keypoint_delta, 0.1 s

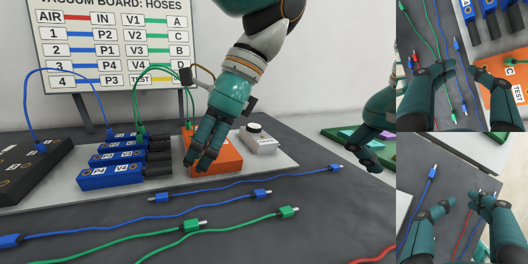R 310 159 165, 41 91 6, 60 -22 -77, 22, tips 0 -20 145, 12 19 146, -12 19 147. L -2 161 202, -41 90 -14, 13 21 97, 22, tips 0 20 145, 12 -19 147, -12 -19 146. Base. Head 0 29. Camera 246, 0 48 88, 100 0 0

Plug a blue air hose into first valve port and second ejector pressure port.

R500500500497501504502499497t500500500i500500500m500501500 L491515485471485515471486506t500501500i500500500m500500500 B500500500
